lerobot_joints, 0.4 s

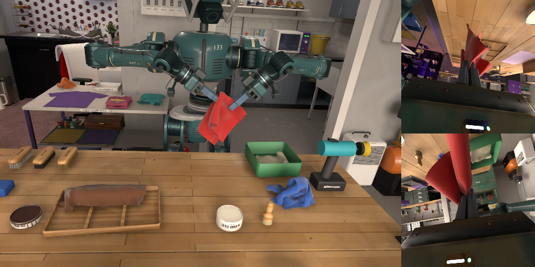R joints 95 36 -88 100 124 -46 -37, 463 36 318, 1 82 -57, -100 1 0, 2. L joints 92 51 -83 102 121 -65 -42, 462 94 294, 0 -68 -73, 100 0 0, 3. Torso joints 497. Base. Camera 1352 -60 604, -90 5 -43, 3 100 6
{"right_j1.pos": 94.8, "right_j2.pos": 35.8, "right_j3.pos": -88.0, "right_j4.pos": 99.5, "right_j5.pos": 124.2, "right_j6.pos": -45.8, "right_j7.pos": -37.0, "right_grip.pos": 2, "left_j1.pos": 92.0, "left_j2.pos": 50.5, "left_j3.pos": -82.9, "left_j4.pos": 101.8, "left_j5.pos": 121.1, "left_j6.pos": -64.9, "left_j7.pos": -42.5, "left_grip.pos": 3, "t1.pos": 496.6, "forward.pos": 0.0, "left.pos": 0.0, "turn_left.pos": 0.0}

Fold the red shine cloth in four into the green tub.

{"right_j1.pos": 95.4, "right_j2.pos": 35.5, "right_j3.pos": -88.3, "right_j4.pos": 99.3, "right_j5.pos": 123.9, "right_j6.pos": -46.5, "right_j7.pos": -36.2, "right_grip.pos": 0, "left_j1.pos": 91.4, "left_j2.pos": 50.9, "left_j3.pos": -82.5, "left_j4.pos": 101.8, "left_j5.pos": 121.8, "left_j6.pos": -64.5, "left_j7.pos": -43.3, "left_grip.pos": 13, "t1.pos": 496.5, "forward.pos": 0.0, "left.pos": -0.2, "turn_left.pos": 0.0}
